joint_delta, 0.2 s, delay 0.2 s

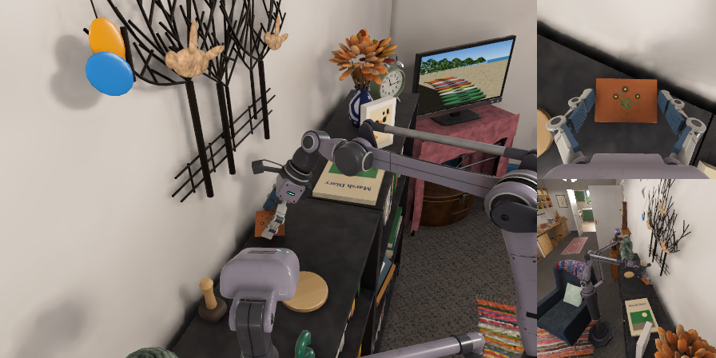R joints -23 22 95 25 69 130, 507 312 43, 18 50 -85, 93 -36 -1, 99. Camera -205 515 639, 80 -25 -54, -35 -93 -10

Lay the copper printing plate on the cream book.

R565470508472471573485
